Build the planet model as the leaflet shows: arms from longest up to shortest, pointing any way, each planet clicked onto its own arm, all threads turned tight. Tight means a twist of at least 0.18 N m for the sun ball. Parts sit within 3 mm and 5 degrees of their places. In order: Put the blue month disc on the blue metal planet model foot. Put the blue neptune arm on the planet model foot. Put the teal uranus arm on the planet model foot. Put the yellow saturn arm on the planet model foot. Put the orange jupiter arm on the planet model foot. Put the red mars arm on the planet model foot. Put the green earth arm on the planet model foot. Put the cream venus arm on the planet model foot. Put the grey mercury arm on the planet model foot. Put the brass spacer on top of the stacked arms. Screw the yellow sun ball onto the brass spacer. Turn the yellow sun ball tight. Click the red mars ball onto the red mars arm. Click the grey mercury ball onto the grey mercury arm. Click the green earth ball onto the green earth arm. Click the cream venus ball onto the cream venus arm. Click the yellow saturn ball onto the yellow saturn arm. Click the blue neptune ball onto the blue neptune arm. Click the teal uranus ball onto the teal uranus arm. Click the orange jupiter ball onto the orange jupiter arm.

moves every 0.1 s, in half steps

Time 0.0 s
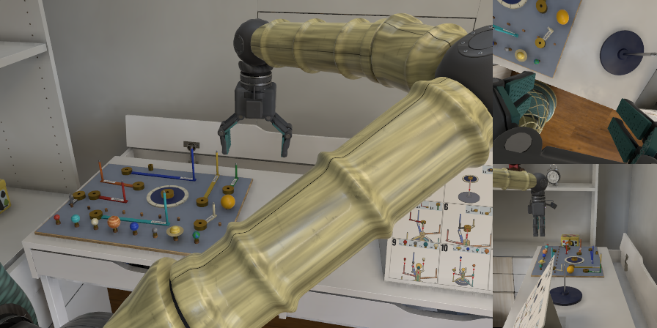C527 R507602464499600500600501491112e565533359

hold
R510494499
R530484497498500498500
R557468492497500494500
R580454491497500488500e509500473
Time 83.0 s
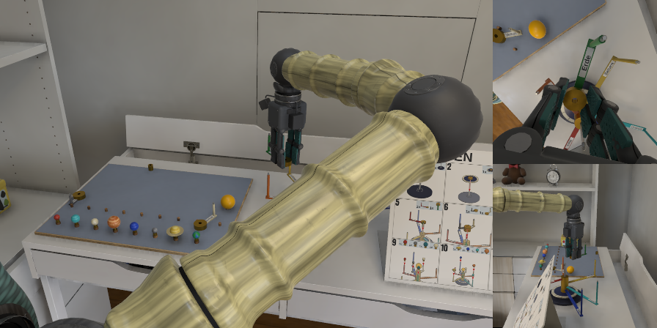C527 R527624501500600500587500550030e563554387

R563470457500466498500e534510448
R561472457500468498500e532512449
R550474464498478500500
R535482474498490500500
R517490488
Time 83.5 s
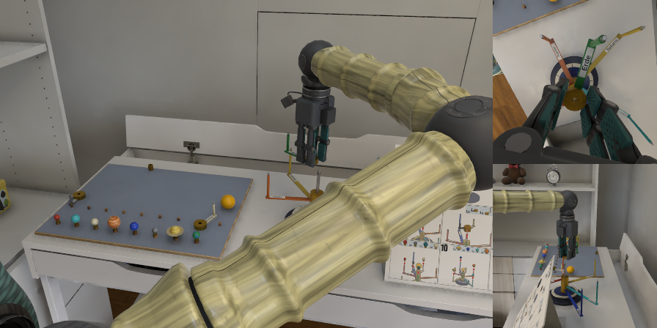C527 R542618491500600500572500569030e571556374

hold
hold
hold
R509502491504500496500
R518504484507500493500
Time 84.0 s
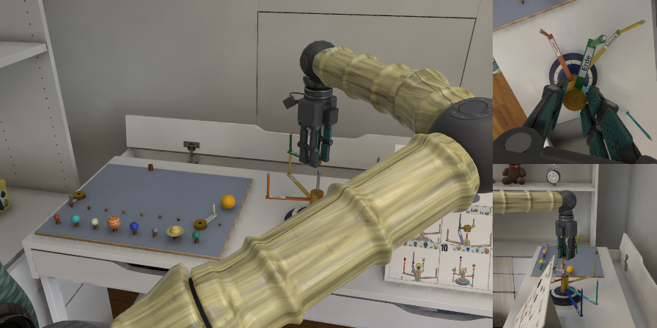C527 R543618490501600501572498569030e572556373

R516510484507500493500
R509518489507500495500
R503520494
R500518498
R498514500
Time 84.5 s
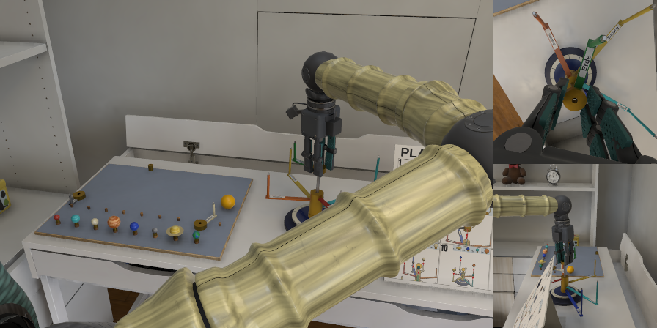C527 R546623487505600505572493569030e575559368

R496512498
R496510498
R498510498e504512500
R498512500493500505500
R500512502489500511500
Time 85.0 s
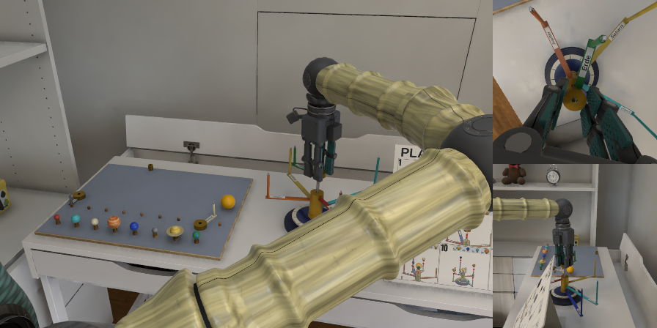C527 R546626487504600504572495569030e575560369

R500506502491500509500
hold
hold
hold
R500522500
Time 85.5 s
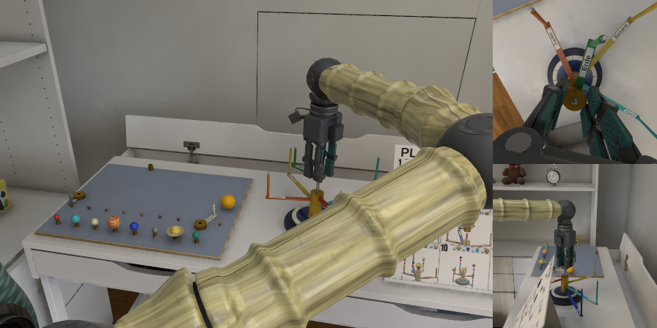C527 R546627488500600500572500569030e574561371

R500542500
R498550500
R498544498500500500516
R498526498
R498508500
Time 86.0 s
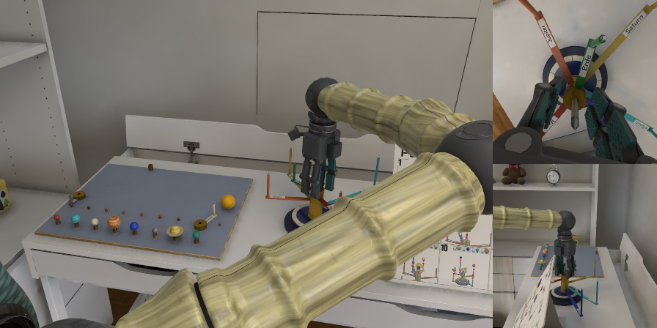C527 R546638487500600500572500569047e575563372

hold
hold
hold
R500482500e502502496
R498460500
R494434499502502500500
